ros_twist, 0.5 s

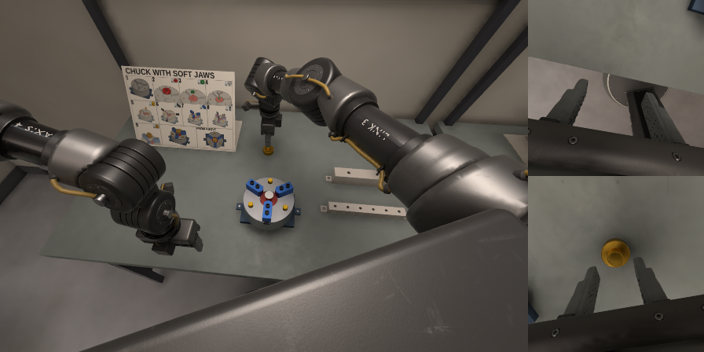R 684 -215 896, 0 0 -100, 92 -39 0, 44. L 332 121 973, 0 0 -100, -38 -92 0, 69. Base. Head -17 56. Camera 119 -21 1511, 54 -17 -82, -30 -96 0

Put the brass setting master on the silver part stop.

right_twist: {linear: {x: 0.000, y: 0.002, z: 0.000}, angular: {x: 0.00, y: 0.00, z: 0.00}}
right_gripper: {position: 0.044}
left_twist: {linear: {x: 0.001, y: 0.000, z: 0.002}, angular: {x: 0.00, y: 0.00, z: 0.00}}
left_gripper: {position: 0.069}
cmd_vel: {linear: {x: 0.000, y: 0.000}, angular: {z: 0.000}}
head: {pan: 0.00, tilt: 0.00}
